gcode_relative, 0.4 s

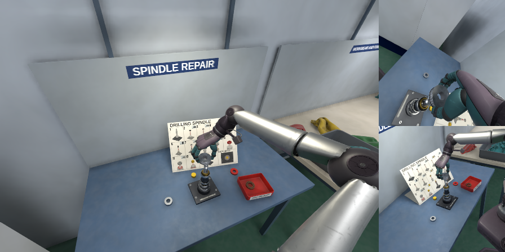R 500 131 252, 0 0 -100, -24 97 0, 49, tips 15 12 125, 24 76 126, 6 76 125, -10 42 56, -22 41 51. Base. Camera 30 160 765, 81 7 -58, 8 -100 0

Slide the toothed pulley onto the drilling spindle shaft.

G91 G1 X-0.2 Y-4.5 Z-9.0 A0.4 B-0.2 C-0.5 S34.2
